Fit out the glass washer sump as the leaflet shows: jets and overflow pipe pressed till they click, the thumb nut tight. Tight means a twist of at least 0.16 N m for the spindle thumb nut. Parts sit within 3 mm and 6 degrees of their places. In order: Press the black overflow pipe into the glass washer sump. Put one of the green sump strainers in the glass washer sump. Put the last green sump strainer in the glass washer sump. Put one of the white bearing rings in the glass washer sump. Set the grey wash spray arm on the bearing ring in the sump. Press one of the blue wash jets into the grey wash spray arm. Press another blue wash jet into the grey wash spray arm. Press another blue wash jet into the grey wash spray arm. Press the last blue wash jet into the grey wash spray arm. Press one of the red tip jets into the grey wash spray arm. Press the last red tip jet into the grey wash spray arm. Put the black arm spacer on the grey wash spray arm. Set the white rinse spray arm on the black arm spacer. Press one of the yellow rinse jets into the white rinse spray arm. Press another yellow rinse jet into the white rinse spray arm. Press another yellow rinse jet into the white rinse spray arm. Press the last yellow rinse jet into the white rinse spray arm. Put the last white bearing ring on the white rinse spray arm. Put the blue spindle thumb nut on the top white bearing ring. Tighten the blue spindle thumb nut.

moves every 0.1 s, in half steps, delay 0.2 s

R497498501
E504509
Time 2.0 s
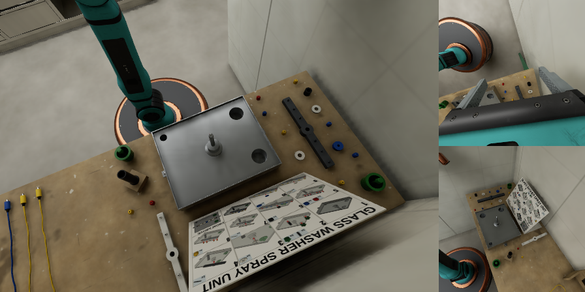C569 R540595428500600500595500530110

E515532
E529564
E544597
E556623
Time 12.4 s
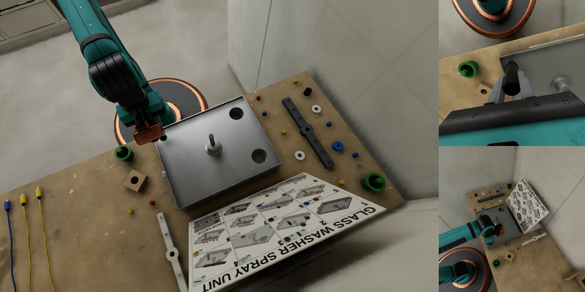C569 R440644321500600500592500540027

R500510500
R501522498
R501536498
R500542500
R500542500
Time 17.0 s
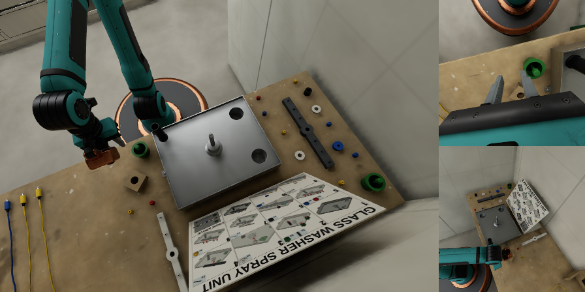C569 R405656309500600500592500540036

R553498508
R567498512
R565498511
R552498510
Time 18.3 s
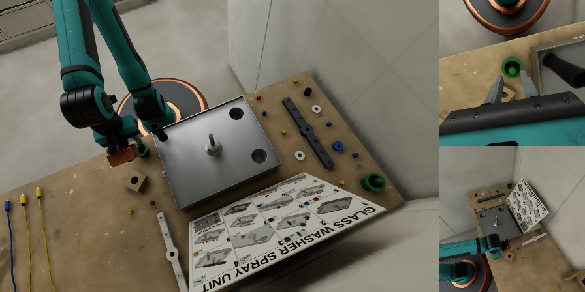C569 R419656311500600500592500540036

R501540503
R501532503
R499520502
hold
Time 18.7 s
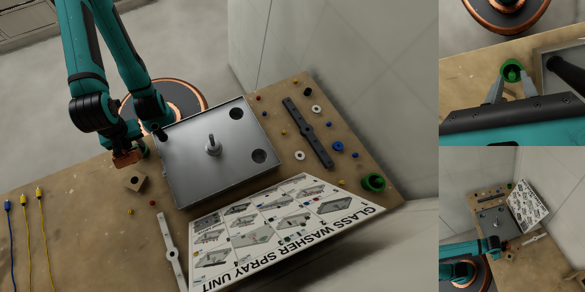C569 R420663311500600500592500540036

R499502502
R499498502500500500464
hold
hold
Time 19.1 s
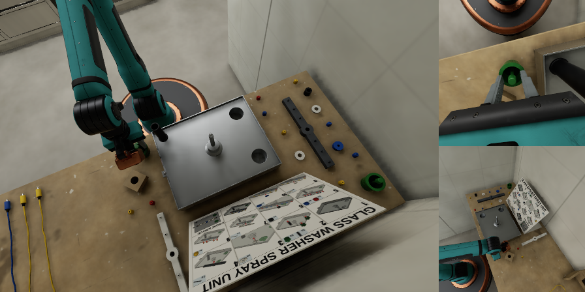C569 R419666311500600500592500540036

hold
hold
R500492500
R500484500
R499472502
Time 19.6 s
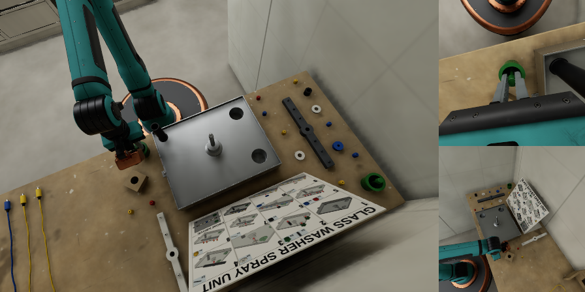C569 R419665311500600500592500540014

R501466503
R501464503
R499468502
R499478502
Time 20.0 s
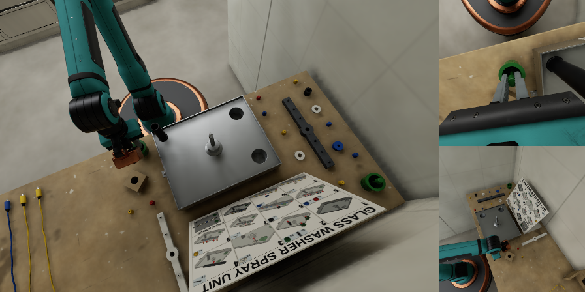C569 R420661311500600500592500540014

hold
hold
hold
hold
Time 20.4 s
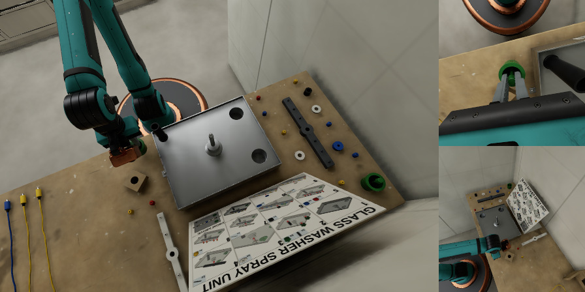C569 R420658311500600500592500540014

R504484500
R511466500
R520440500
R529418499
R538396499
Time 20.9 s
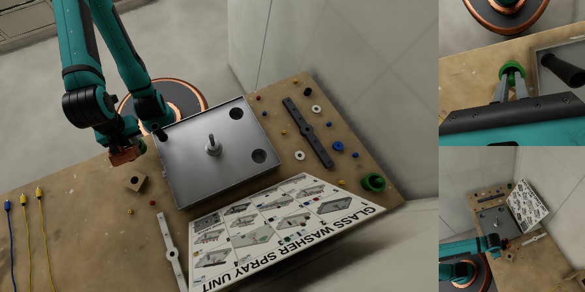C569 R421655311500600500592500540014

R546384499
R558380497
R571384497
R589400496
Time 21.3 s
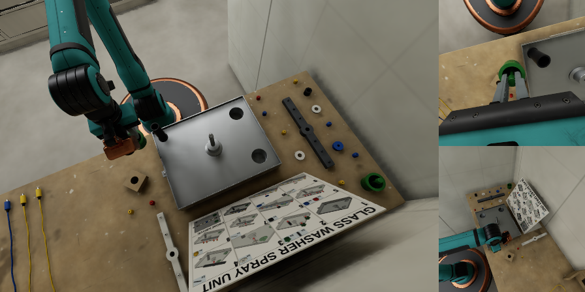C569 R427638310500600500592500540014

R605420494
R621442492
R630462492
R637474492
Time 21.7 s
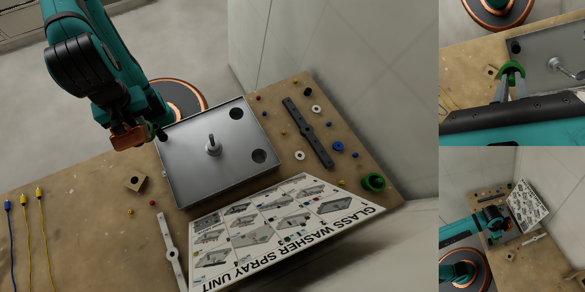C569 R442622309499600500592501540014

R638480493
R639482491
R639486491
R639496491
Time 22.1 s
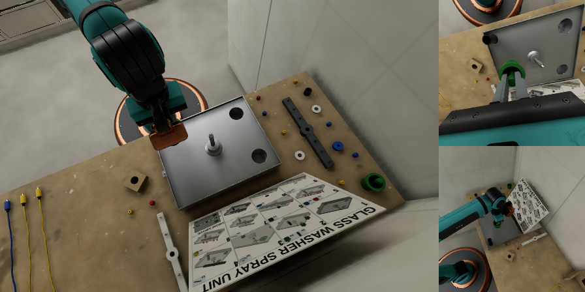C569 R465617307499600500592501540014

R637510492
R632530493
R626550492
R614572493
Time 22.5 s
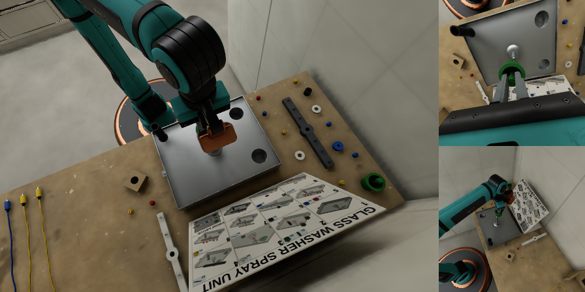C569 R488617306499600500591501540014

R605586494
R598596495
R594598495
R583594495
